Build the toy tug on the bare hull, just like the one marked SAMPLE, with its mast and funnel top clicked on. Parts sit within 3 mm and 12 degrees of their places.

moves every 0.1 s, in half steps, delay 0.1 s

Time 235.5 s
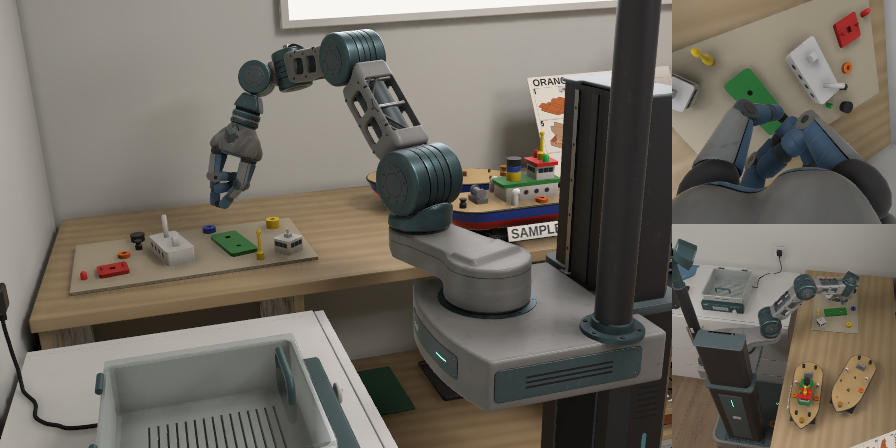C519 R436611629466591477438497578017t500486658i477500597m500521661r514500630e505537599

R570548518496488498500
R558548516
R546548512499500497500
R532544508499504497500
R518538505499504497500
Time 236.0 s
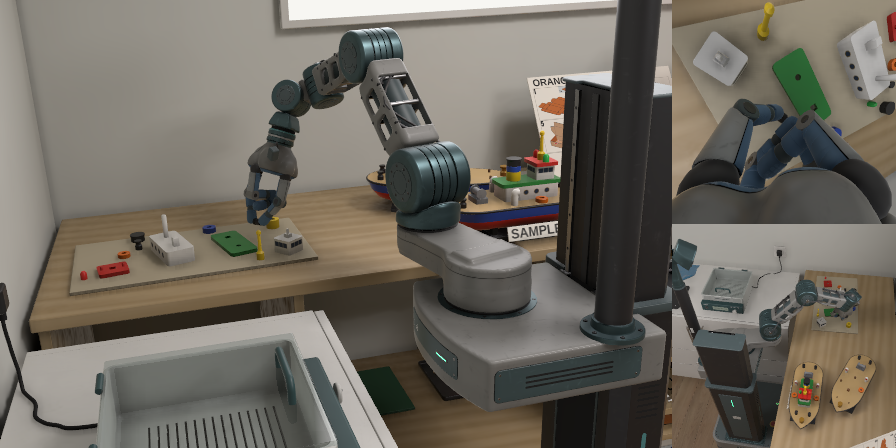C519 R454625634469591472432499573017t500486657i477500597m500521661r514500630e513537604

R510528503
R503520499
R500510500
Rt500498500
Rt500497500
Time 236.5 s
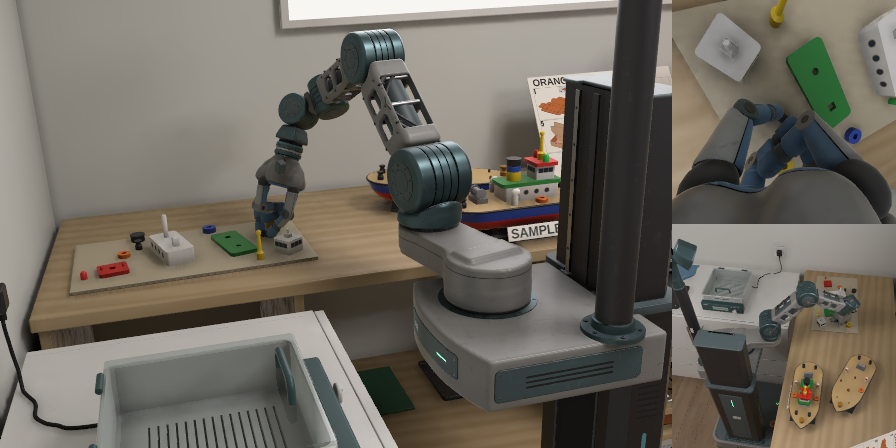C519 R456630635469591473432499574016t500486658i477500597m500521661r514500630e513538605

Rt500497499
hold
R502506497t500496499m500503500
hold
R501506498t500496499
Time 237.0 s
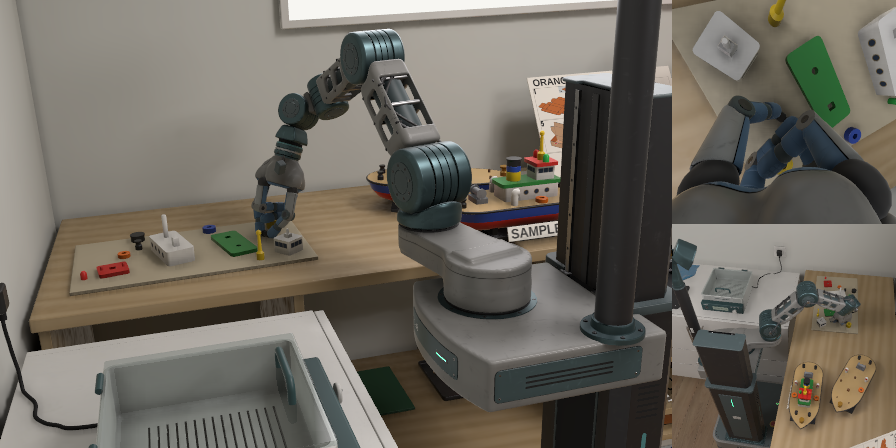C519 R456630635469591473432499574020t500481657i477500597m500520661r514500630e513538605

Rt500495500m500503500
Rt500494500
Rt500493501m500504500
R501504498t500495501m500506502
Rm500507502
